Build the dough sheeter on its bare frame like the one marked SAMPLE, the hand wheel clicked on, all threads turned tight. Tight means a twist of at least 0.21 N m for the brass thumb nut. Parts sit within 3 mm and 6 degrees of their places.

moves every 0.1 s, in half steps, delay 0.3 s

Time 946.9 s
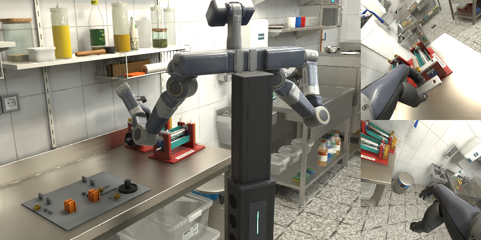C516 R640608737500600500466500594070t515504624i524589626m506589625r490541565l478539559e653623676 L450642735500600500439500421018t515471624i523438626m507437625r490457556l478458551e457631657

L571488576503500499500
L571490576i499510497
L570494575
L570496575503498499500
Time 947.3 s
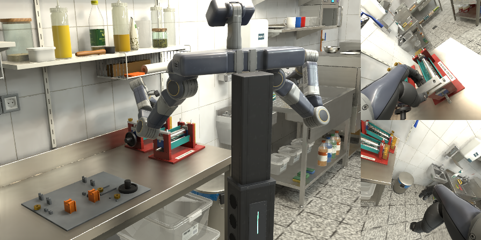C516 R640608737500600500466500594070t515504624i524589626m506589625r490541565l478539559e653623676 L466639753500600500439500421018t515471624i523438626m507437625r490457556l478458551e459626669

L569498577
L569500577
L570504575
L566510573
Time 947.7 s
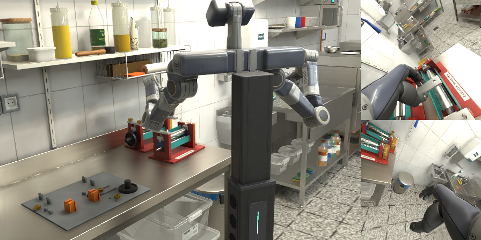C516 R640608737500600500466500594070t515504624i524589626m506589625r490541565l478539559e653623676 L482638770501600500439501420018t515471624i524437626m507437625r490457556l478458551e464620681

L562516568
L546524552
L523532527
L505530507
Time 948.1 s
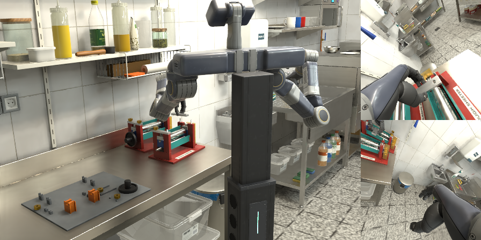C516 R640608737500600500466500594070t515504624i524589626m506589625r490541565l478539559e653623676 L497639787501600500440501420018t515471624i524437626m507437625r490457556l478458551e474610694

hold
hold
hold
hold
